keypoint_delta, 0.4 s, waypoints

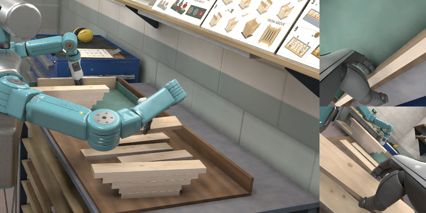R -9 585 1600, -15 96 22, -46 -27 85, 52, tips 15 13 125, 21 79 125, 4 79 125. L -344 632 2267, -12 61 79, -51 -72 47, 62, tips 15 -8 125, 21 -85 125, 5 -86 126. Base. Camera 696, 3 31 95, 100 -10 0

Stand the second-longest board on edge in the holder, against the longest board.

R499499503493496512506504487t505540488i499474494m500485496 L500494496503506497498499501t500494500i500500500m499500500 B500500500
